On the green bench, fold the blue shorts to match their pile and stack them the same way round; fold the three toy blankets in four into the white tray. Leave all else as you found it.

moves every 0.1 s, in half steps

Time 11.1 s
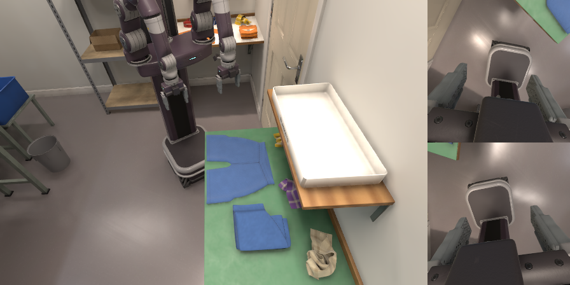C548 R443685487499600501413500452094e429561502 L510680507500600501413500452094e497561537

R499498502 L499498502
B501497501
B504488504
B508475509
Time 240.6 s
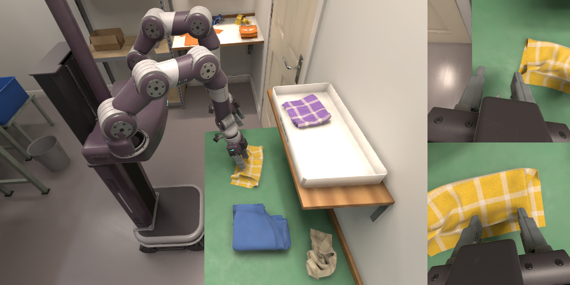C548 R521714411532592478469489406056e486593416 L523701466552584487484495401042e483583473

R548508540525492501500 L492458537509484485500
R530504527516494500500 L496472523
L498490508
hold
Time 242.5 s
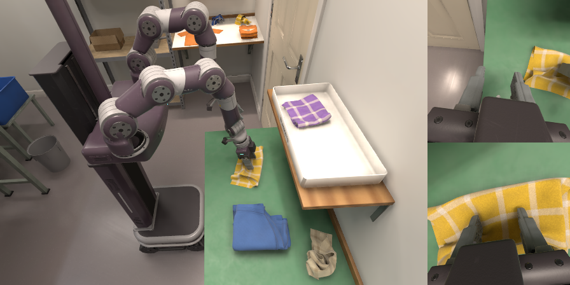C548 R530723417533594490472500404056e490603413 L522696471558581495491500400042e480580474

R498512499
R496506500
hold
R498502499
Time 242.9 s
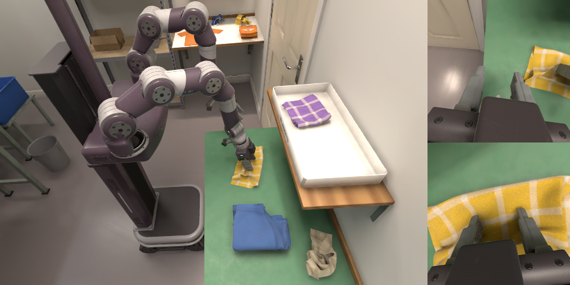C548 R530725417533594490472500404057e490605413 L522696471558581495491500400042e480580474

hold
hold
hold
R498502499500500500490
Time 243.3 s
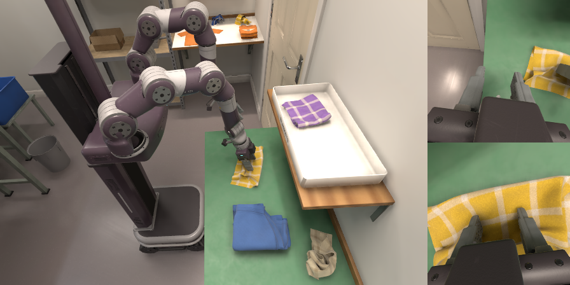C548 R530725417533594490472500404057e490605413 L522696471558581495491500400042e480580474

R498502499500500500490
hold
hold
R497502498500500500492
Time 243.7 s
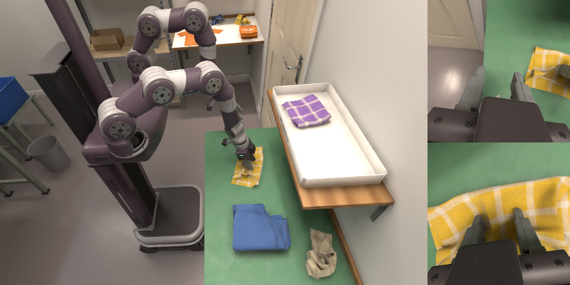C548 R530725417533594490472500404039e490605413 L522696471558581495491500400042e480580474

hold
hold
R498502499500500500493
hold
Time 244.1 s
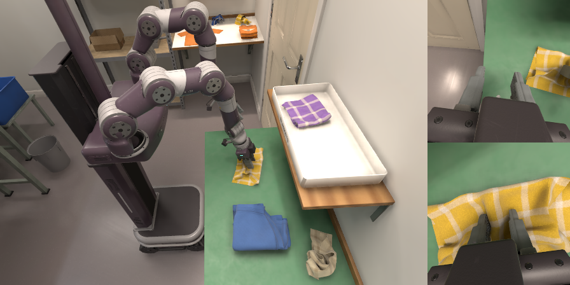C548 R531725417533594490472500404032e490605413 L522696471558581495491500400042e480580474

hold
R497502498502500501492
hold
R497502498500500500500
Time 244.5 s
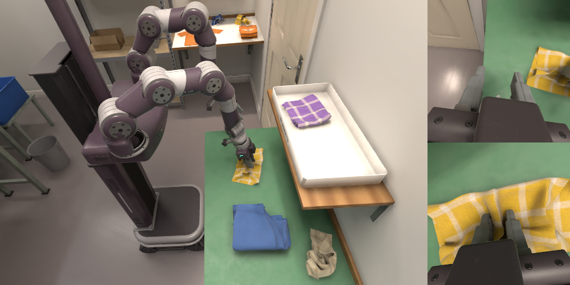C548 R531725417533594491472500404024e490604413 L522696471558581495491500400042e480580474

R497502498500500500492
hold
hold
R498502499500500500492
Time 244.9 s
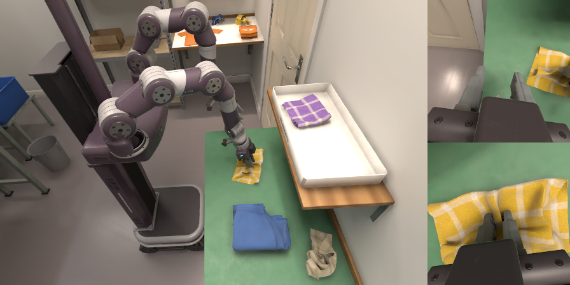C548 R530725417533594491472500404009e490604413 L522696471558581495491500400042e480580474

hold
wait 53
R497500498 L498496499
R497496498e500496500 L498492499e500494500
R498486499e500488500 L500482500e500486500
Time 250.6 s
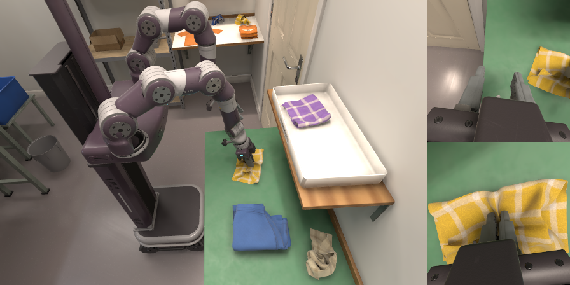C548 R530724417533594491472500404007e490604413 L522695471558581495491500400042e480579474

R498472499500500500495e500476500 L498470499e500474500
R497460501e500462500 L498460499e498464499
R497450501e500454500 L498452499e496456500
R498450499e500454500 L497452501e497456501
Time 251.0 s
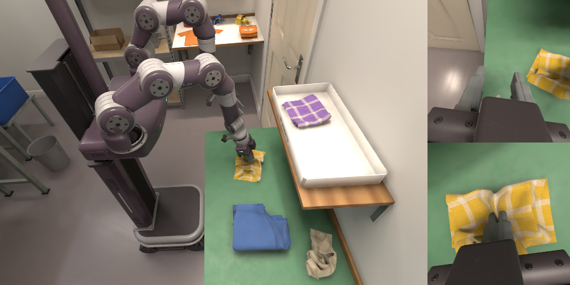C548 R530717417533594491472500404003e490597413 L522688471558581495491500400042e479572474

R498454499e503456499 L496454500e500458500
R498458499e503458499 L498456499e503458499
R497458498e502460501 L498456499e503460499
R497456498e500458500 L498456499e503460499
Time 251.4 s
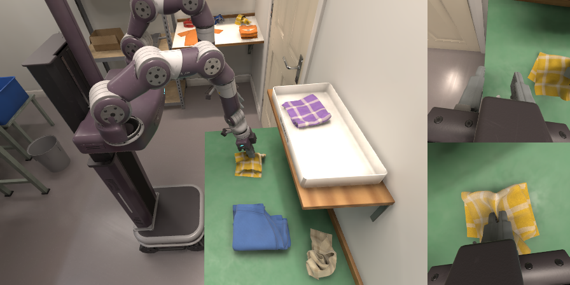C548 R530708417533594490472500404003e490587413 L522678471558581495491500400042e479562474

R498454499e500456500 L498454499e501458498
R498452499e500456500 L498454499e500458500
R498456499e500460500 L498458499e500460500
R498460499e500462500 L498460499e500462500
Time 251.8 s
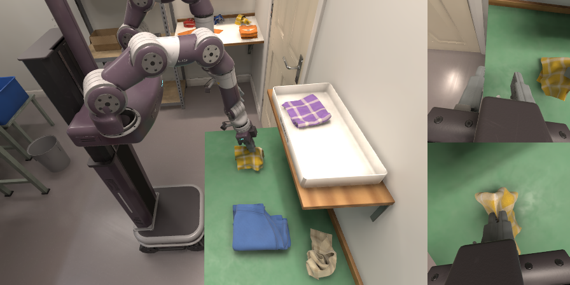C548 R531698417533594490472500404003e490578413 L522669471558581495491500400042e479553474

R497464498e502466501 L498464499e503466499
R497462498e502464501 L498460499e503464499
R498458499e500460500 L498456499e500460500
R498458499e500462500 L496458500e500462500
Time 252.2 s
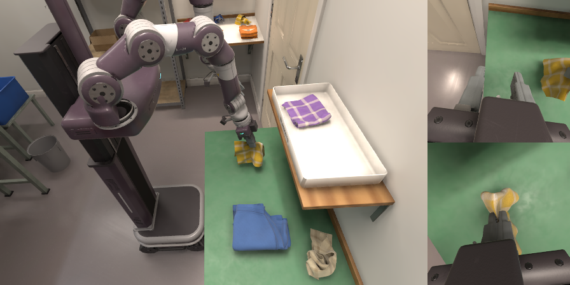C548 R531690417533594490472500404003e490570413 L522661471558581495491500400042e479545474

R497462498e502464501 L496462500e503466499
R497460498e502462501 L498458499e503462499
R498456499e500460500 L500456500e501460498
R498456499e500460500 L498458499e500462500
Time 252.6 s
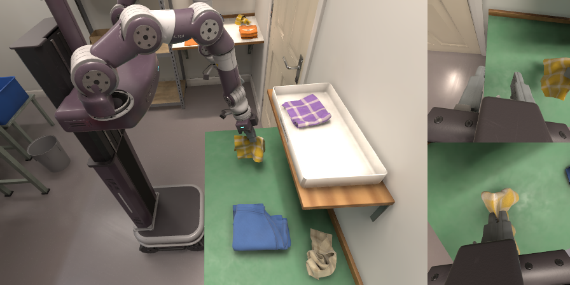C548 R530683417533594490472500404003e490562413 L522654471558581495491500400042e479537474

R496462500e502464501 L498462499e501466498
R496462500e502464501 L498460499e501464498
R498464499e502466501 L497464498e503466499
R498470499e503474499 L497472498e507474500
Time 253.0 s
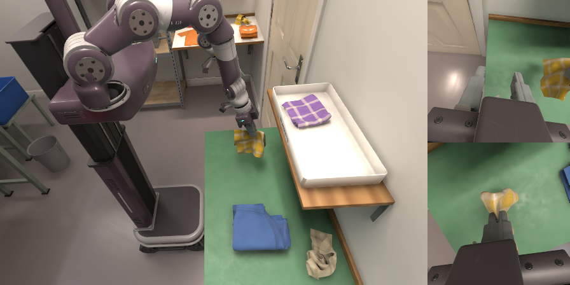C548 R530674417533594490472500404003e490554413 L522645471558581495491500400042e479529474

R498484499e503484499 L498484499e508486498
R498494499
hold
hold
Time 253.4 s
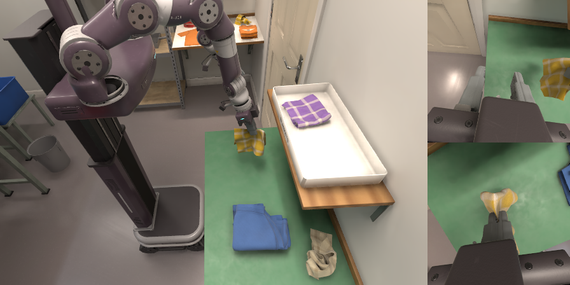C548 R530673417533594490472500404003e491552413 L522644471558581495491500400042e480527474

hold
R497496498
hold
hold
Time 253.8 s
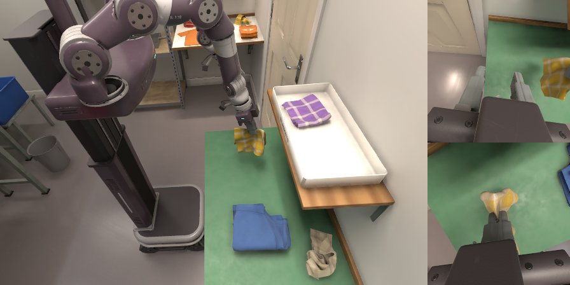C548 R530672417533594490472500404003e490552413 L522643471558581495491500400042e480527474

hold
hold
hold
hold
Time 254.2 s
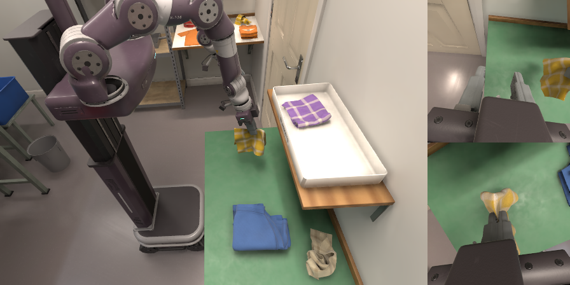C548 R530673417533594490472500404003e490552413 L522643471558581495491500400042e480527474

hold
hold
hold
B500496500
B501486500
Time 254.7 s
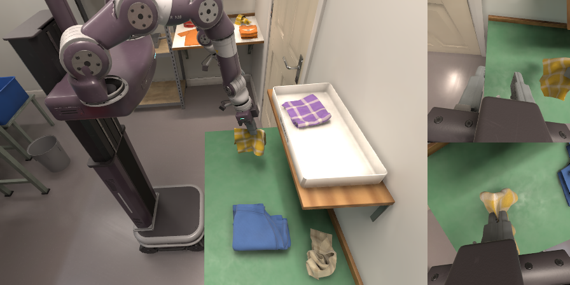C548 R530672416533594490472500404003e491552413 L522644470558581494491500400042e480527474

B501473500
B502461500
B502450500
B503442500
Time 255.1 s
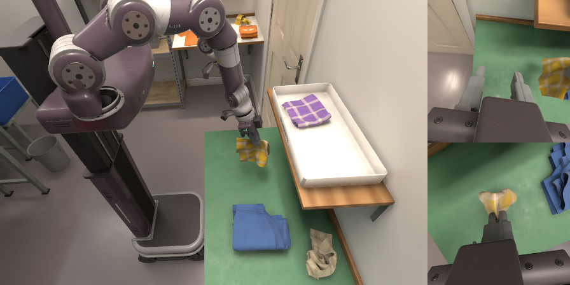C548 R532672398533594490472500404003e492552397 L523643452558581495491500400042e481527458

B503436500
B503433499
B502433499
B502437500
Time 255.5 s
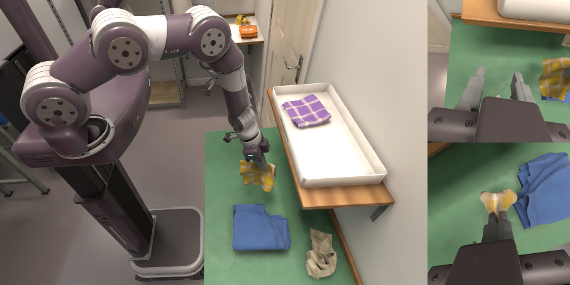C548 R533673370533594491472500404003e493552371 L525643424558581495491500400042e483527431

B503442500
B503450500
B502460500
B501471500
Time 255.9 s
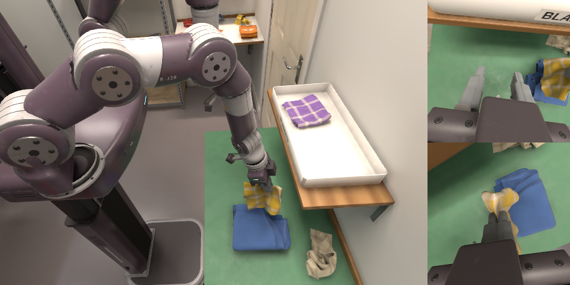C548 R534673350533594491472500404003e494552349 L526643404558581495491501400042e484527410

B501484500
L495498509
hold
hold
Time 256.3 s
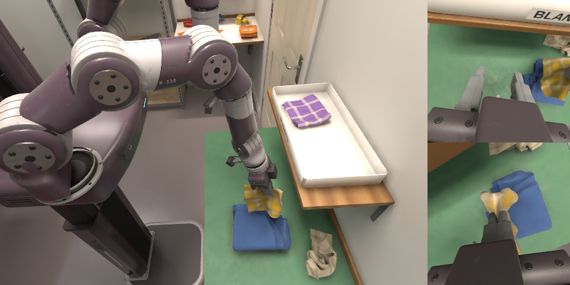C548 R534672348533594491472500404003e494552345 L526643403558581495491500400042e484527406

hold
hold
hold
hold
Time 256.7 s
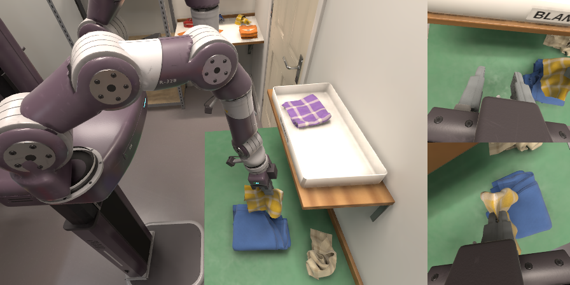C548 R535672348533594491472500404003e495552345 L526643402558581495491500400042e484527406

hold
hold
hold
R487466499496498500500
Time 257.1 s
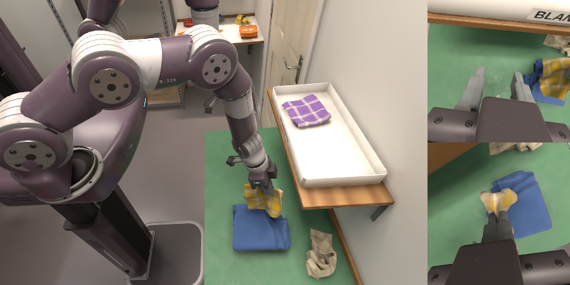C548 R534672349533594490472500404003e495552345 L526643403558581495491500400042e484527406

R476432497492498498500
R472414497489498498500
R470416499488498500500
R475416499488498500500
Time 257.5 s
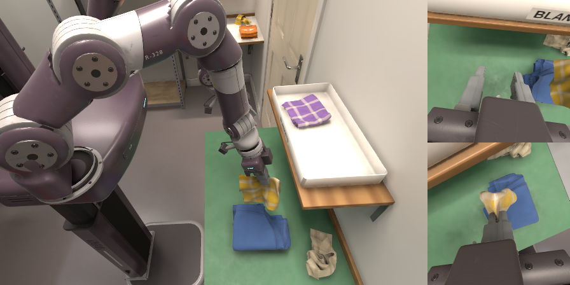C548 R529655349534593485474493404003e490538347 L526643403558581495491500400042e484527406

R479416497488498497500
R482416494488498497500
R484414495488496500500
R489416496488498500500
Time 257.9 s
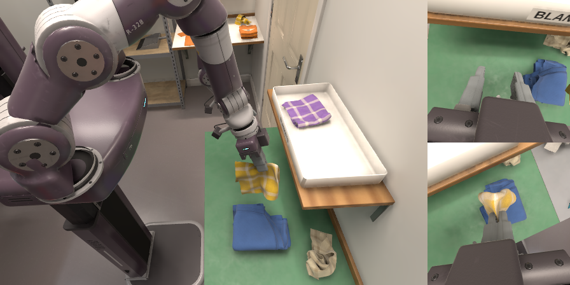C548 R527638348536591478476486404003e483523348 L526643403558581495491500400042e484527406

R493414496488498500500
R496408495489498498500
R500400493489498498500
R501396491488498497500
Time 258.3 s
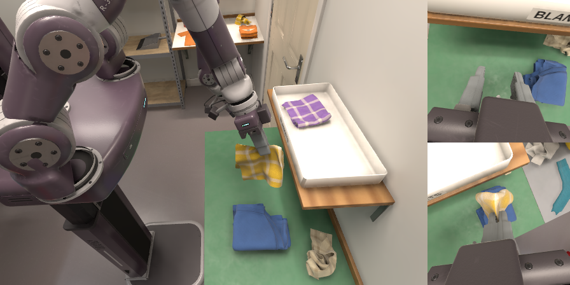C548 R527618347538588472477480405003e475509345 L526643403558581495491500400042e484527406

R500396488488498497500
R503400488489498498500
R503408488489498498500
R504424489489498498500
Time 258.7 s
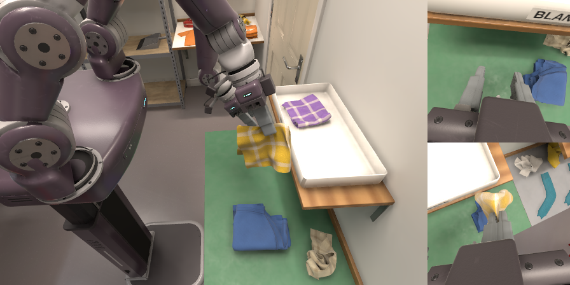C548 R528599345540586467479473406003e465499340 L526643403558581495491500400042e484527406

R508442491489498498500
R521462492492498498500
R536476494497496498500
R559484495498496499500
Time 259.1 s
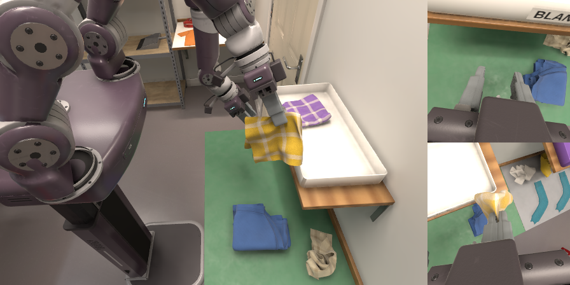C548 R534592344541584464481470407003e463498339 L526643403558581495491500400042e484527406

R579486496499496497500
R595488496498496496500
R602490497498494496500
R599490498
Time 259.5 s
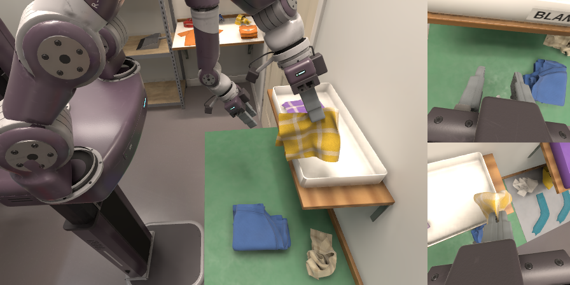C548 R551590344542583464483469407003e473505339 L526643403558581495491500400042e484527406

R592494498499494497500
R580508499
R570524500
R563548500500500500500
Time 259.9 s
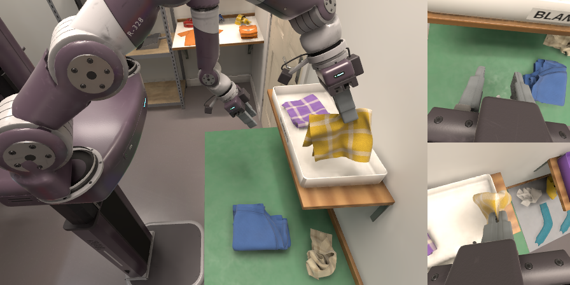C548 R570593344543583465485469406003e484516340 L526643403558581495491500400042e484527406

R556560500
R533544499
hold
hold
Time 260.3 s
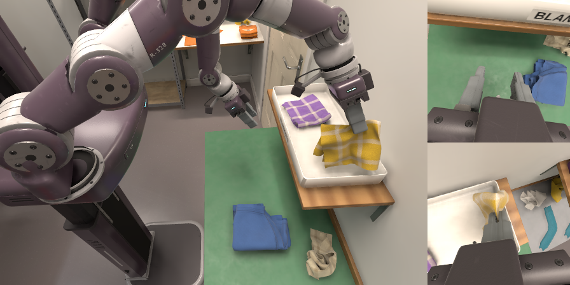C548 R577601344543583465485469406003e491527341 L526643403558581495491500400042e484527406

R494496499
hold
hold
hold
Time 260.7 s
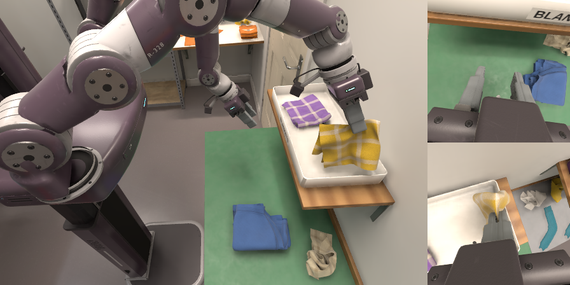C548 R576601344543583465485469406003e491527341 L526643403558581495491500400042e484527406

hold
hold
hold
hold
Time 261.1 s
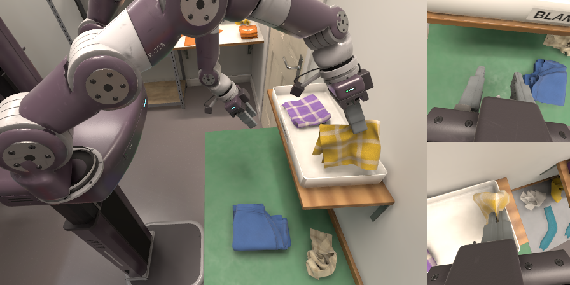C548 R576601344543583465485469406003e491526341 L526643403558581495491500400042e484527406

hold
hold
hold
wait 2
R487506499
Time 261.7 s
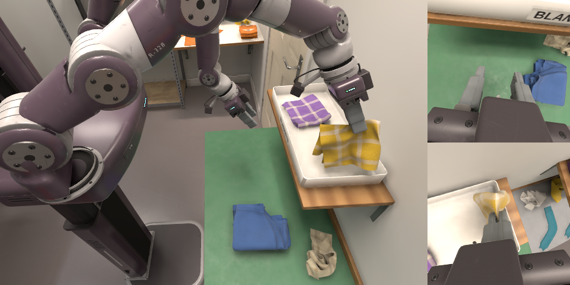C548 R576601344543583465485469406003e491527341 L526643403558581495491500400042e484527406

R477516500499498497500
R474522501
R481524500
R499522502
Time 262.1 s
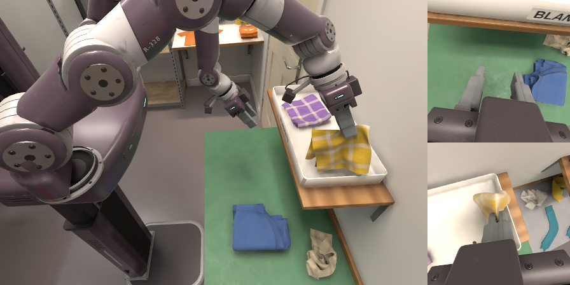C548 R572605344544583465485468406003e490525342 L526643403558581495491500400042e484527406

R513520505
R517518510
R514516515503500499500
R508516521503498499500
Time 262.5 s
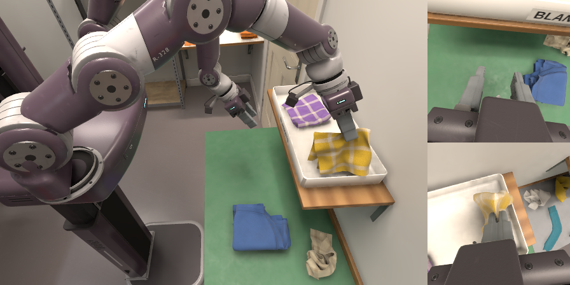C548 R575609346544583465485469406003e492531343 L526643403558581495491500400042e484527406

R504518525503498499500
R501520526503498502500
R499520525503498502500
R497522524503498502500
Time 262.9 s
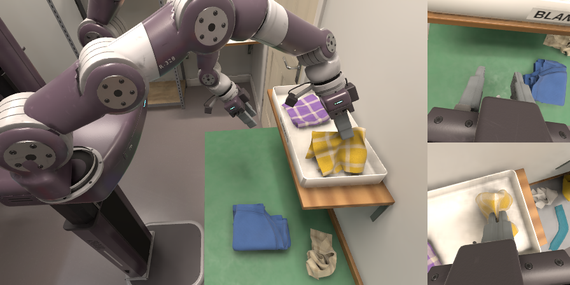C548 R577614352543584468486471405003e494536345 L526643403558581495491500400042e484527406

R496520523503498499500
R497522521503498499500
R497520521503498499500
R497522521503498502500
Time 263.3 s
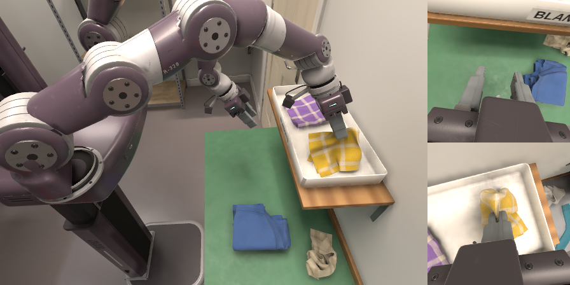C548 R577619357543585470487473405003e494540348 L526643403558581495491500400042e484527406

R497522521
R497524521503498499500
R497522521503498499500
R497522521
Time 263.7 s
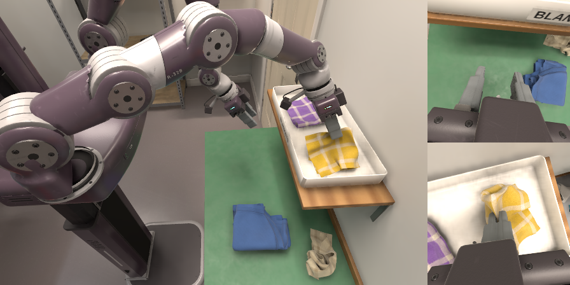C548 R577624361543586472488474404003e495545350 L526643403558581495491500400042e484527406

R497522521502498501500
R495524520504498500500
R495524520
R496524519
